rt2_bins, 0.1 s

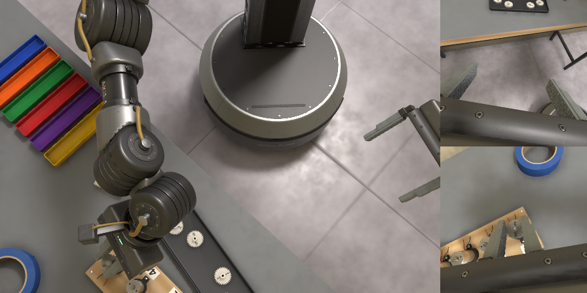R 742 -411 87, 32 -56 -76, -87 -50 0, 23. L 597 79 129, 30 -69 -66, -93 -35 -5, 110. Camera 800 -214 871, -32 0 -95, 3 100 -1

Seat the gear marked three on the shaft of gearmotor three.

0 126 131 135 128 128 128 201 128 128 128 128 128 128 0
